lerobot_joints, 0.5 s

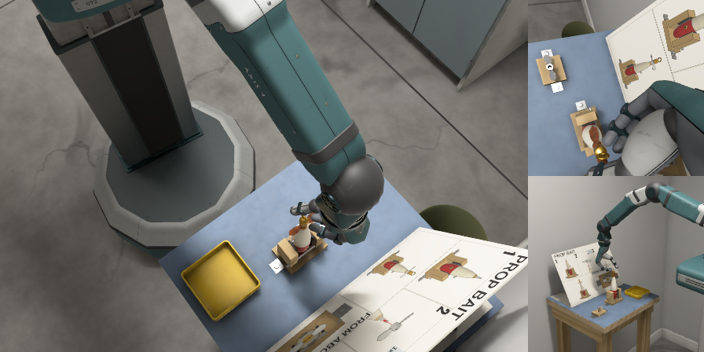R joints -12 59 70 51 -26, 619 121 184, -47 -38 -80, 62 50 -61, 21, tips 15 8 124, 20 43 118, 5 45 116. Torso joints 869. Camera 821 -71 1022, -35 18 -92, 50 87 -2
{"j1.pos": -12.3, "j2.pos": 59.4, "j3.pos": 69.5, "j4.pos": 51.4, "j5.pos": -26.3, "grip.pos": 22, "thumb_x.pos": 14.8, "thumb_y.pos": 7.9, "thumb_z.pos": 124.3, "index_x.pos": 20.4, "index_y.pos": 43.1, "index_z.pos": 117.6, "middle_x.pos": 4.6, "middle_y.pos": 44.7, "middle_z.pos": 115.6, "t1.pos": 869.2}

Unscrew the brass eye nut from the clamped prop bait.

{"j1.pos": -6.8, "j2.pos": 56.2, "j3.pos": 76.0, "j4.pos": 47.7, "j5.pos": 35.2, "grip.pos": 22, "thumb_x.pos": 14.7, "thumb_y.pos": 8.1, "thumb_z.pos": 123.9, "index_x.pos": 20.5, "index_y.pos": 43.0, "index_z.pos": 117.7, "middle_x.pos": 4.6, "middle_y.pos": 44.9, "middle_z.pos": 114.8, "t1.pos": 869.2}
